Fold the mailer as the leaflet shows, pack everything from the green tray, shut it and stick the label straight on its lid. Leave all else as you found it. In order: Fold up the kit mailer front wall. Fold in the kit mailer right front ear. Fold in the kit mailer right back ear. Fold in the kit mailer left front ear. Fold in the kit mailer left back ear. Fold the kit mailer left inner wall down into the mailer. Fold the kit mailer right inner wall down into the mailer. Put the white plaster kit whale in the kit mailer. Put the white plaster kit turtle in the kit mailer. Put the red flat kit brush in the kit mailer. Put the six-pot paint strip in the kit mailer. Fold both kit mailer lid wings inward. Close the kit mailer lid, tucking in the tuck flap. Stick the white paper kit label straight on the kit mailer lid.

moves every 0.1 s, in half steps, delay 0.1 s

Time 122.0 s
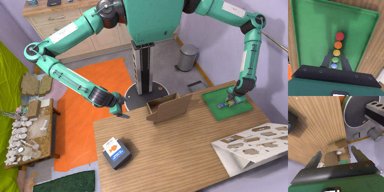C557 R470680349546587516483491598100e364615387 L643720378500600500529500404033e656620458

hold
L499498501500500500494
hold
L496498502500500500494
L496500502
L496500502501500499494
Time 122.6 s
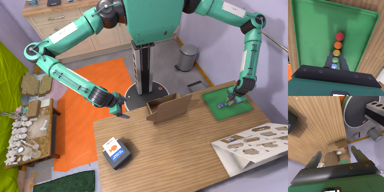C557 R470680349546587516483491598100e364616387 L643720378500600500529499404021e656620458

hold
hold
hold
L496500502500500500504
L496494502
L490462502
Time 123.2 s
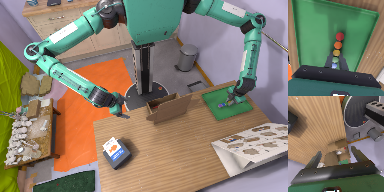C557 R470680349546587516483491598100e364616387 L643719378501600500529500404020e656620458

L479428503
L448416504
L417422509501500501500
L397440510501498501500
L389458510e501490496
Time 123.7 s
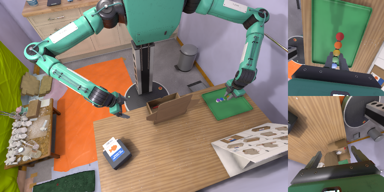C557 R470680349546587516483491598100e363615387 L631701379501600500529500404020e657615461

L382476512e496498483
L376488513e492508476
L372492514501498501500e488514471
L375494514e485518468
L375494514500498500500e481520461
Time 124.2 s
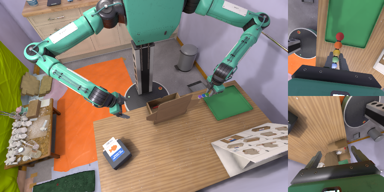C557 R470680349546587516483491598100e364615387 L598695382501600500531500405020e654616450

L373494513e476522457
L374496508e470522452
L377496503500498503500e463520448
L376498491
L378502480
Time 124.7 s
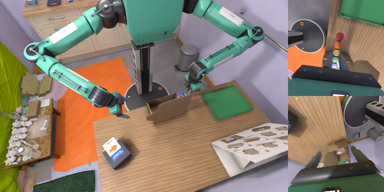C557 R470680349546587516483491598100e364615387 L565694384500600500532500405020e642623430

L381506468500500500500
L385508464
L393516463e438518452
L409530467e449518467
L446558473
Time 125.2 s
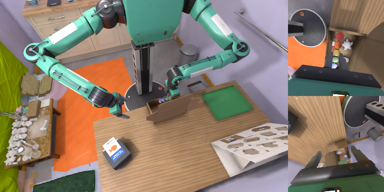C557 R470680349546587516483491598100e364616387 L535696375500600500532500405020e619630409

L482584481
L499592489
L501586496
L500560500
L499532501
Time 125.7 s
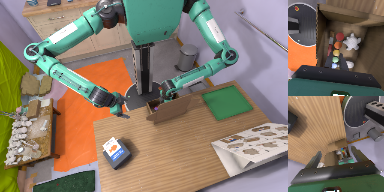C557 R470680349546587516482491598100e364615387 L530717371500600500532501405020e609641407

L497514500
hold
L499502501
hold
L499502501500500500510
L497502500500500500507
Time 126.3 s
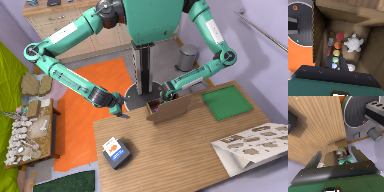C557 R470680349546587516483491598100e364615387 L530720371500600500532500405020e608643408

L497502500
hold
L499496501
L499466501
L500430506e541458502
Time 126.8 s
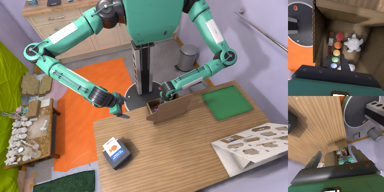C557 R470680349546587516483491598100e364615387 L530718372500600500532500405027e609642408

L506408514
L518402522499498504500
L545416527495498514500
R501502499 L575434530491498525500
R518498489500496497500 L597448533490498532500
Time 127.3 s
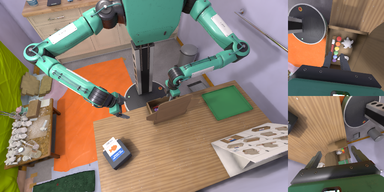C557 R470680349546587516483491598100e364616387 L538695376492600497533500406027e621631411

R531494480500494494500 L605454532491498535500
R537494474498492493500 L604458528491498535500e625462676
R537494471498492493500 L596460522489498533500e599456672
R537492471498492493500 L584462502490498529500
R538492472498494493500 L570468479493500523500
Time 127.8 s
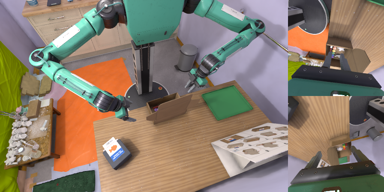C557 R480678342549585519476493597100e370619381 L567682383462591487535501406027e651623447

R537494471500494494500 L553474453495502520500
R537494471500492494500 L540480434497502516500
R539494471497492495500 L534482423498502511500
R535494475497494495500 L528482426498502511500
R520496486498496496500 L516488455
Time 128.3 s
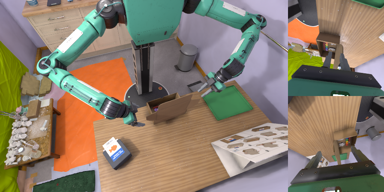C557 R491676334552583521469496595100e379624373 L580675367447583484533503406027e655620455

L502498489
hold
hold
L496502502500500500500
hold
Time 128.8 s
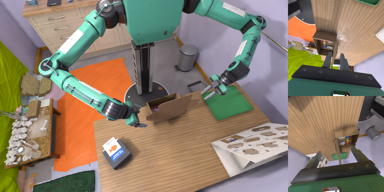C557 R493675333553582521468496595100e382625371 L582674364445582484533503406027e654621452

R499504499
R499502499
hold
hold
hold
R506516505500500500468 L486514498500500500540
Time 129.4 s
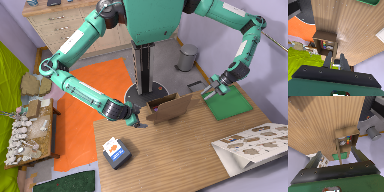C557 R493675333553582521468496595100e382625371 L582674364445582484533503406027e654621452

R516530509500498500500 L476528497500500500540e500508506
R520536510 L470536497501500499538
R519534509501498499500e540514477 L471534496
R517534508 L470534497500498500500
R516530509500498500500 L472530499
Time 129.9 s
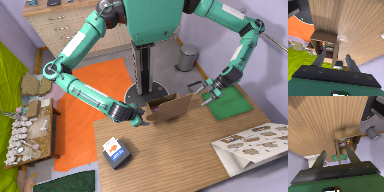C557 R498683335553582522467496594068e385628369 L576682363445582484533504406068e652623449

R509520508 L482518500
L493506502
hold
hold
hold
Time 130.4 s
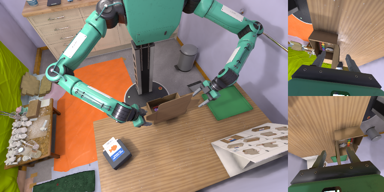C557 R500686336552582523466496594068e388630369 L574685363445582483534503406068e650626447

hold
R499502501 L497502500
R497500503
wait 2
R497502500
hold
R497502500500500500460 L497502500500500500460
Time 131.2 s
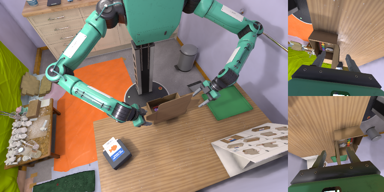C557 R500686336552582523466496594068e387630369 L574685362445582483534503406068e650626447

R497502500500500500460 L497502500500500500460
R499502501500500500460 L496500502500500500460
R499502501500500500461 L496500502500500500463
R496502502
hold
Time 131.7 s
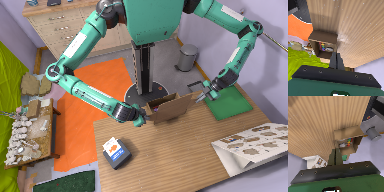C557 R501686336552582523466496594003e388630369 L574685362445582483534503406003e650626447

hold
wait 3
R495502506500514500500 L493500507501486499500
R494502516500540500500 L488500516500460497500
R493502526500558500500 L481500524500442497500
R495502530500564500500 L477502525500436497500
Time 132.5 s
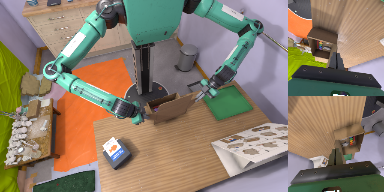C557 R500686338555583512485496599002e384629371 L573685364450582473552503414002e652625450

R499502528501564501500 L474502523503436497500
R504504528503564503500 L473502519503436497500
R509504526501562501500 L471504514501436499500
R511504526501562501500 L468504512501438499500
R513504525501562501500 L466502508501438499500
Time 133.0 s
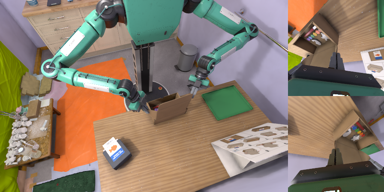C557 R501685346550584477544498590002e379630376 L567685370477583450592501460002e650632453

R515504522501562501500e580564470 L466502505501438499500e470542476
R518506522500564500500e597570466 L466504502499438499500e463544469
R520506520499564499500 L466506499496438499500e454550470
R520510520494560497500 L466508502491442498500e450552474
R518512522488554495500 L468510503487448496500e452548484
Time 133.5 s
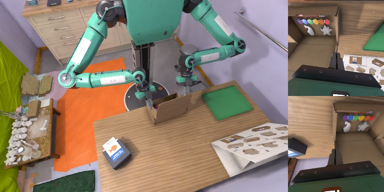C557 R506685351527583451588500548002e393645373 L560685371511582444598500520002e635647439

R509520526478540488500 L471518512475462491500e468544506
R496530531462518482500 L476528524460482485500e493534534
R486540533449502482500 L482536532448498480500e514528556
R483546531444494482500 L486542533443506476500e522522560
R484550526440492484500 L490546529443510473500e519518554
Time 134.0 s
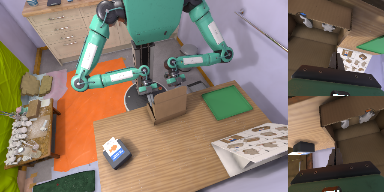C557 R507691359524556421596498527002e400659380 L555691376533556424591502541002e623661437

R487552521440492484500 L494548522445510472500e512518546
R491542516454494488500 L494538516458506478500e510512533
R495524509477496496500 L493518507480504490500
L494504500494502497500
L496500499
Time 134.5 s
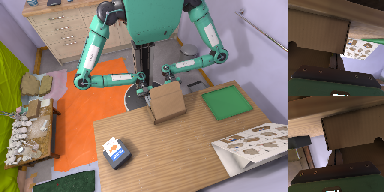C557 R505700362533519408594499533002e397666389 L554699380535519408594500535002e620667443

hold
L496498499500500500540
L494498500500500500540
L497500500501500499540
L497500500501500499530
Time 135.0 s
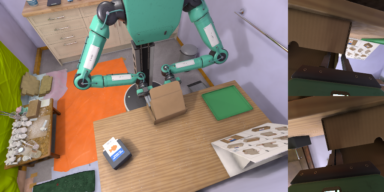C557 R505700363533519408594499534002e397666389 L553699380535519408593501535042e620668444

hold
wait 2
L499502501
L494498519500502500500
L484492550504506498500e530502548
L499488558516516491500e557482565
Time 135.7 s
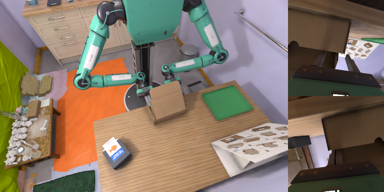C557 R505700363533519408594499534002e397666389 L553699382534519408594500535066e620668444

L531490541534532482500e604428558
L555492522547544478500e637372548
L563492513555550474500e640340547
L557484505558552474500e620328546
L541470499555550474500e594332536
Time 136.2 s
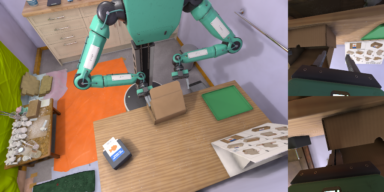C557 R505700363533519408594499534002e397666389 L563696391511547412598478500066e642649454

L522454490551548476500e566344519
L505442483548544479500e541358499
L493436478547542480500e525364484
L489432474544540481500e511364475
Re527514497 L486432474544540481500e495374469
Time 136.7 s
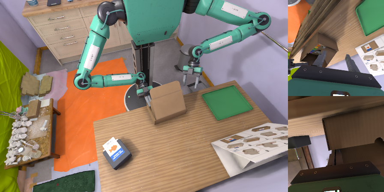C557 R505700362533519408594500534002e397666389 L569683389491582444579471446066e654611447

R496502502 L478432470546540479500
L460440464541538481500
L438456458536534484500
L412478454528526487500
L397494451521518489500e423490415
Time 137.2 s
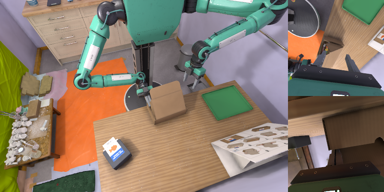C557 R505700363533520408594500534002e397666389 L561667381494598482549488414066e641584424

L390506450516514491500e418500421
L388510454514514494500e420510434
L400516467510510495500e434520451
L420522482505506497500e454518470
L444532503500504497500
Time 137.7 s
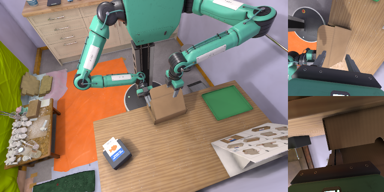C557 R505700363533520408594500534002e397666389 L533668368500600499536499407066e611584398

L466542520494502497500
L480550525487500496500
L488556519481500494500
L493560507475500491500
L501556493472500489500
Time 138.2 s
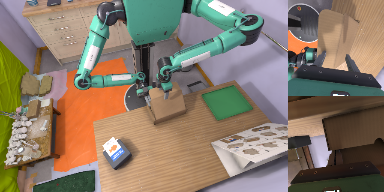C557 R505700363533519408594500534002e397666389 L524679372504600491534491406066e602589392

L507544477472500489500
L510528474481500494500e522502509
L501498496510500504500e541492518
L492478517529500510500
L492482515520498507500
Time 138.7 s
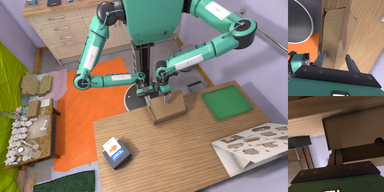C557 R505700362533520408594500534002e397666389 L525686369509598480533478408066e598592391

hold
L497500500500500500500
L497502500
hold
R496504502500500497540
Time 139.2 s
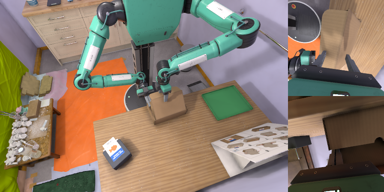C557 R505700362533520408594500534002e397666389 L524684371505599489534488407066e600592392

R497502503500500497540
R497502503500500500540
R496502502500500500536
R493500507
R483494534500498500500e514510505
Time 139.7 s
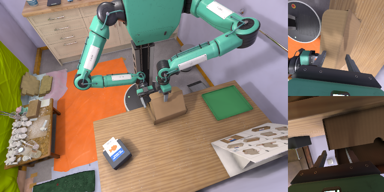C557 R505700363533520408594499533072e397666389 L524684371505599489534488407066e600592392

R470490554502492504500e496500507
R452492535505474515500e456458493
R439496502511454526500e419404473
R433498475515442535500e405364468
R437500465518434537500e411350479
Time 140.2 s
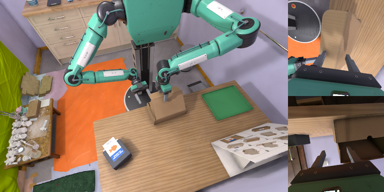C557 R496698370547529417586507551072e383653389 L524684371505599489534487407066e600591392

R453502469518436537500e438368485
R469500472518440534500e468400485
R487500475514446529500e496434475
R503500481511454523500e520456456
R512500487511462521500e542458435
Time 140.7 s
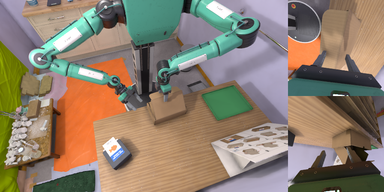C557 R485697362569559458540517590072e364620388 L524684371505599489534488407066e601592392

R513502488511462521500e558444417
R513504488510462522500e578428404
R515502486508462521500e598412397
R516500488510462522500e628384389 Le532498515
R509502484507468522500e639386404
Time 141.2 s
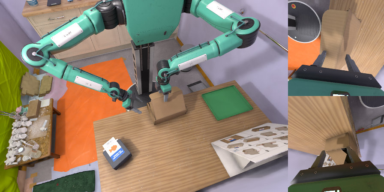C557 R490698359565575489502512599072e377602370 L524684371505599489534488407066e600591392

R505502480502478518500e601430441 Le532496515
R503506484504484514500e561478468
R505506491506484511500
R507506495506482508500
R508504494505482510500
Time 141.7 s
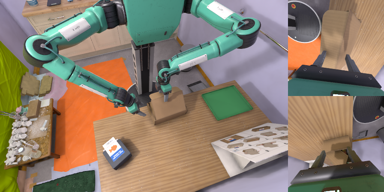C557 R493698356553584507479505598072e396586358 L525684371505599489534488407066e600591392

R517510496505484510500e547518475
R537528501503488505500e561536468
R540542503501494501500e561546468
R523540502e544544481
R503530500500500500500e529534488
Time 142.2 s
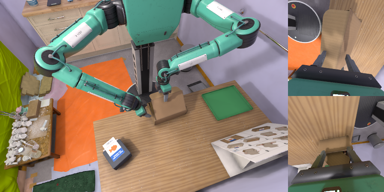C557 R500704356546587517466500594072e400597355 L524684371505599489534488407066e600591392

Re522514490
R496504499
hold
hold
hold
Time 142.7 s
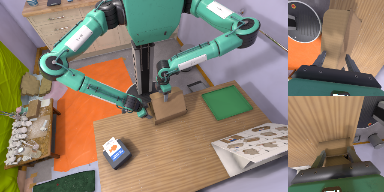C557 R501707356546587516466500594072e400603355 L524684371505599489534488407066e600591392

R497490500e518498492
R500480500e510500495
R504482501e519498490
R510494504
R509506502
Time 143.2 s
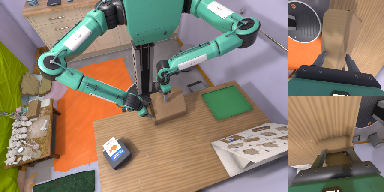C557 R502704356546587516466500594072e398603356 L524684371505599489534487407066e600591392

R503516500
R496520499
R496522499 L497502500
R496522499500500500500
hold
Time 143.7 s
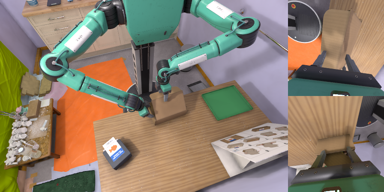C557 R504705356547587518466499594071e399605355 L524683371505599488534487407066e600591392

R494522497
hold
L500504497497500500500
L511512491486502495500
L520522486472502489500
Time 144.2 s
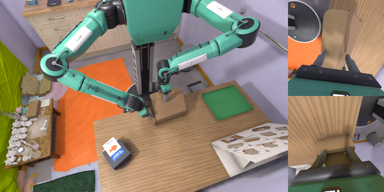C557 R504705356547586518466499594071e399606356 L525684371505599486534485407066e601592392

L517532483470502489500e513496506
L509538484474500490500
L504542490483500492500
L500542497490500496500
L497538500503500500500
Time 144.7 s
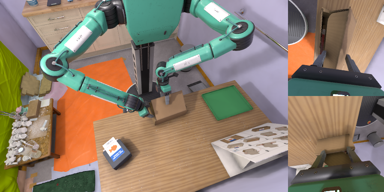C557 R504705356547586518466499594071e399606356 L528693369513593466531464412066e597594390

L497534503514500505500
L496534504523500507500
L497530503526500510500
L496520502517500508500
L499512499509500502500
